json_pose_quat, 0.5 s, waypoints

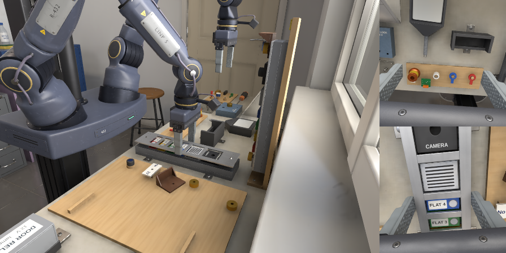R 440 -16 807, 0 0 -100, 0 -100 0, 77. L 461 245 1003, 0 0 -100, 0 -100 0, 110. Base. Camera 721 -601 1149, -38 83 -40, 90 43 3
{"right": {"position": [0.440, -0.016, 0.807], "rotation": [0.000, 1.000, 0.000, -0.002], "gripper": 0.077}, "left": {"position": [0.461, 0.245, 1.003], "rotation": [0.000, 1.000, 0.000, -0.001], "gripper": 0.110}, "base": [0.000, 0.000, 0.000]}

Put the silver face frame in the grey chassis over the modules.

{"right": {"position": [0.440, -0.016, 0.795], "gripper": 0.068}, "left": {"rotation": [-0.001, 1.000, 0.000, -0.001]}}
